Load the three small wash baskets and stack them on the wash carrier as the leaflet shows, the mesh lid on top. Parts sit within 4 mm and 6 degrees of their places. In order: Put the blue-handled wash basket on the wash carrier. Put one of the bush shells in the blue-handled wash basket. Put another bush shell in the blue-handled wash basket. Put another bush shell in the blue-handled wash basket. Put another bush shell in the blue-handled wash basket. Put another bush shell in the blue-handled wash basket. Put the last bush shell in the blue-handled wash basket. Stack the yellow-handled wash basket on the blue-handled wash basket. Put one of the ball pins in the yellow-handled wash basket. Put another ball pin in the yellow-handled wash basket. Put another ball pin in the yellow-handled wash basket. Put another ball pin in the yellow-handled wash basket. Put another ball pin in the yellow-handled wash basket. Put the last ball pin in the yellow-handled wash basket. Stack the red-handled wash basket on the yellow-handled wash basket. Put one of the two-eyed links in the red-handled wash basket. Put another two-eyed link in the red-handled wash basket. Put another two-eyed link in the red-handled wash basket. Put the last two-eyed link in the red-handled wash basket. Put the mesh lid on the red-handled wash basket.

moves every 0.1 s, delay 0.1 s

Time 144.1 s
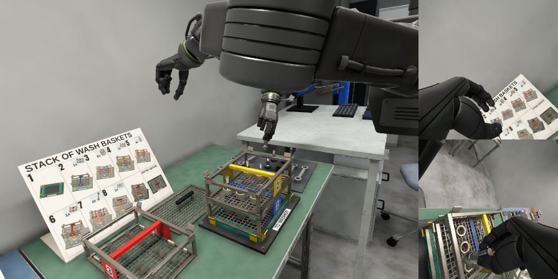C518 R547565451474596507487504401005t513531605i521549606m505548606r492534548l482534544e625522509 L476517413470593522574537444026t512480605i520441605m505442605r491466556l482467550e519494316

R483501475496500496500
R492513485
R498528495
R501538498
R501540500
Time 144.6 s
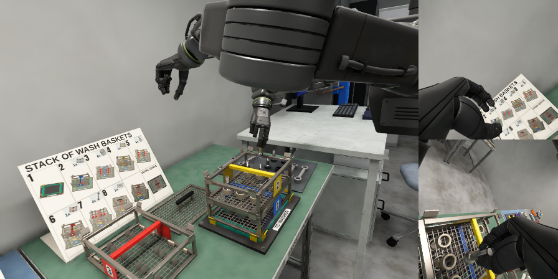C518 R541571442479598503488500401005t513531605i521549606m505548606r492534548l482534544e613526503 L476517413470593522574537444026t512480605i520441605m505442605r491466556l482467550e519494315

R502535500
R502522500
hold
hold
hold
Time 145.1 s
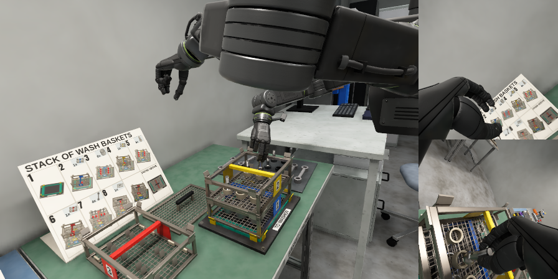C518 R541580442479598503488500401005t513531605i521549606m505548606r492534548l482534544e614531502 L476517413470593522574537444026t512480605i520441605m505442605r491466556l482467550e519494315

hold
hold
hold
R501499501
R502499501
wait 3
R500500500498500498500
R499501500497500495500t499510497m500495497r500501499l500501499
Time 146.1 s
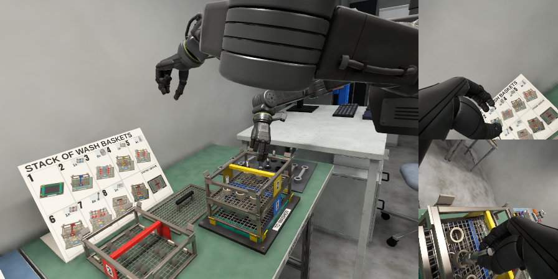C518 R541580442479598503488500401005t513531605i521549606m505548606r492534548l482534544e614531502 L476517413470593522574537444026t512480605i520441605m505442605r491466556l482467550e519494315

R499504500496500494500
R499508500497500494500
R500512500498500496500
R501515500e496505496
R502514500
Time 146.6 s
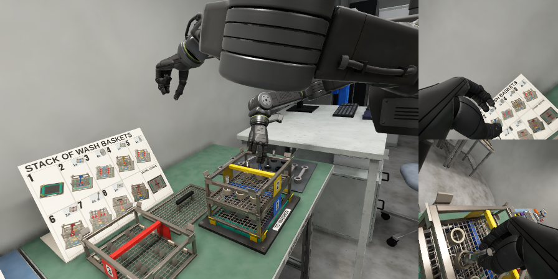C518 R540584442487599498488497401005t512530605i521549606m506548605r492535547l482535543e612533500 L476517413470593522574537444026t512480605i520441605m505442605r491466556l482467550e519494315

R502512500
R502507500
hold
hold
hold
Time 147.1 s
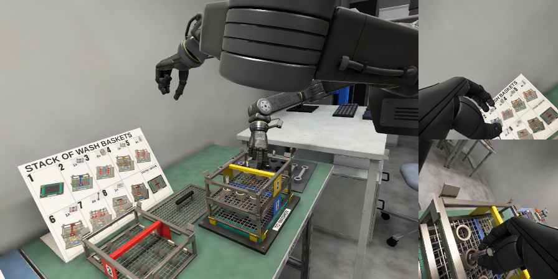C518 R540588442487599498488497401005t512530605i521549606m506548605r492535547l482535543e612534499 L476517413470593522574537444026t512480605i520441605m505442605r491466556l482467550e519494315

Rt501510497r499501500
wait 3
R501501500t501505498i499497499m500498499
Rt499500500i500499500m500499500
Rt500499500i500501500m500501500
R502500501t500499500i500502500m500502500
Rt500498500i500503500m500503500
Rt500497500i500503500m500503500
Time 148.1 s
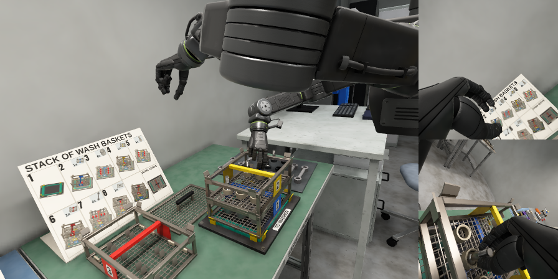C518 R540588442487599499487497401009t511528605i521551606m506549605r491536547l482535543e612535499 L476517413470593522574537444026t512480605i520441605m505442605r491466556l482467550e519495315

Rt501493500i500507500m500507500r500498502l500500502
Rt501495500i499505500r500499503l500499502
Ri499503500r500498506l500498505
Rl500499503
Rr500500503
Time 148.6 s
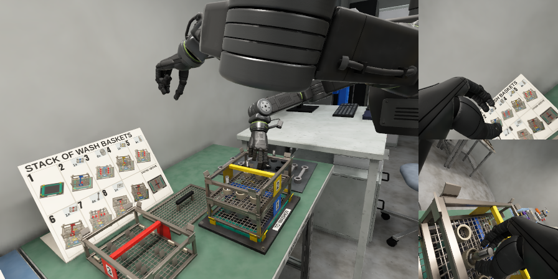C518 R541588442487599499488497401021t512522605i520557606m506556605r491534551l482533546e612535499 L476517413470593522574537444026t512480605i520441605m505442605r491466556l482467550e519494315

Rr500500502l501500501
R501493500m499500500l501500501
R502483500r500500502
R502470500l500500501
R502461501l500500501
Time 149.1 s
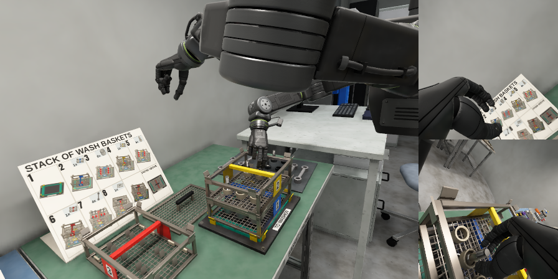C518 R541584442487599499487497401022t512522605i520557606m505557605r491534555l482533548e612533500 L476517413470593522574537444026t512480605i520441605m505442605r491466556l482467550e519494315

R503461504l500500501
R506466510l500500501
R510476519500500501500e512485511
R515485529
R519496540501500502500
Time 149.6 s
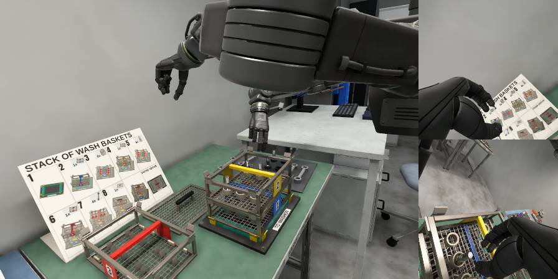C518 R542571446486599499488497401022t512522605i520557606m505557605r491534555l482533549e614527503 L476517413470593522574537444026t512480605i520441605m505442605r491466556l482467550e519494315

R522505550501500502500
R522514557502500502500
R518520560502500503500
R514522560502500503500
R509523560502500503500e517503503
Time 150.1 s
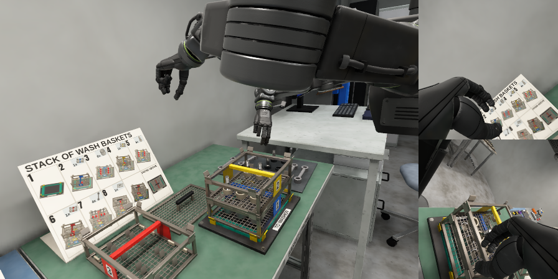C518 R549575468482598500488498401022t512522605i520557606m505557605r491534555l482533550e627527509 L477517413470593522574537444026t512480605i520441605m505442605r491466556l482467550e519494315

R507521556502500502500
R507519548502500502500
R506518536
R505518522
R503524510
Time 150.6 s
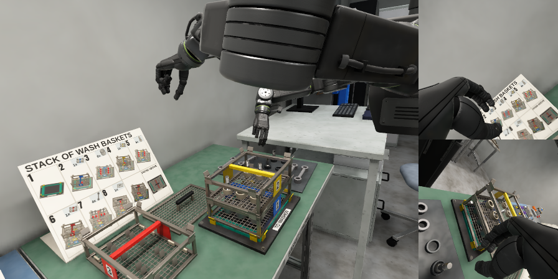C518 R552585489479598502488499401022t512522605i520557606m505557605r491534555l482533550e633529509 L476517413470593522574537444026t512480605i520441605m505442605r491466556l482467550e519494315

R502533503
R501537501
R501536500
R501526499
R501515499
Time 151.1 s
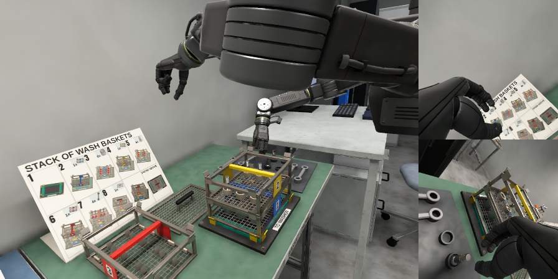C518 R552598491480598502488499401022t512522605i520557606m505557605r491534555l482533550e631535507 L476517413470593522574537444026t512480605i520441605m505442605r491466556l482467550e519494315

hold
hold
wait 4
R501498500
hold
hold
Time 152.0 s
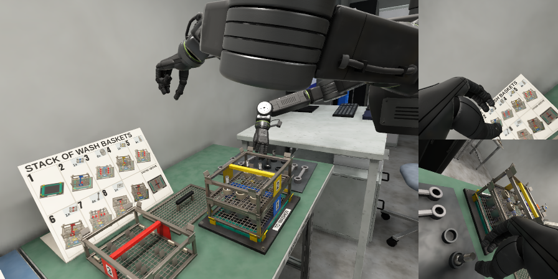C518 R552600490479598502488500401022t512522605i520557606m505557605r491534555l482533550e631536506 L476517413470593522574537444026t512480605i520441605m505442605r491466556l482467550e519494315

R501499499
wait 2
R500507499
R500514498e494504497
R500521498
R500522499
